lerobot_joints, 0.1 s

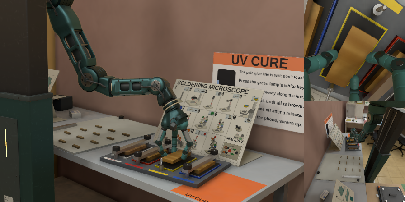R joints 81 21 74 -12 -57 -161, 139 -484 49, 0 0 -100, 12 99 0, 54, tips 0 -42 153, 27 15 152, -29 17 152. Torso joints 762. Base. Camera -1015 -1041 467, 86 48 -18, 49 -87 2
{"j1.pos": 80.9, "j2.pos": 21.0, "j3.pos": 74.4, "j4.pos": -11.9, "j5.pos": -57.1, "j6.pos": -161.1, "grip.pos": 37, "thumb_x.pos": 0.0, "thumb_y.pos": -41.7, "thumb_z.pos": 152.5, "index_x.pos": 26.6, "index_y.pos": 15.3, "index_z.pos": 151.6, "middle_x.pos": -29.0, "middle_y.pos": 16.8, "middle_z.pos": 151.6, "t1.pos": 761.9, "forward.pos": 0.0, "left.pos": 0.0, "turn_left.pos": 0.0}

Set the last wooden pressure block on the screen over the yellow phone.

{"j1.pos": 80.9, "j2.pos": 21.0, "j3.pos": 71.9, "j4.pos": -12.3, "j5.pos": -54.5, "j6.pos": -160.4, "grip.pos": 27, "thumb_x.pos": 0.0, "thumb_y.pos": -32.2, "thumb_z.pos": 150.5, "index_x.pos": 24.6, "index_y.pos": 9.3, "index_z.pos": 150.6, "middle_x.pos": -28.0, "middle_y.pos": 10.8, "middle_z.pos": 150.6, "t1.pos": 762.0, "forward.pos": 0.0, "left.pos": 0.0, "turn_left.pos": 0.0}
